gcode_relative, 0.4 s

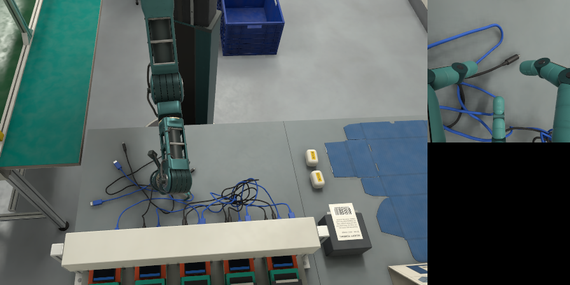R 394 190 44, -52 9 -85, -27 92 26, 64, tips 0 -40 147, 35 20 147, -35 20 147. Base. Camera 838 427 1086, -50 -15 -85, -35 94 4

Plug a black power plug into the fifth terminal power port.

G91 G1 X-12.9 Y3.4 Z-7.2 A0.0 B0.0 C-2.1 S38.6
M100 (thumb) 0.0 12.9 -10.6
M100 (index) -12.1 -7.1 -10.8
M100 (middle) 12.1 -7.1 -10.8
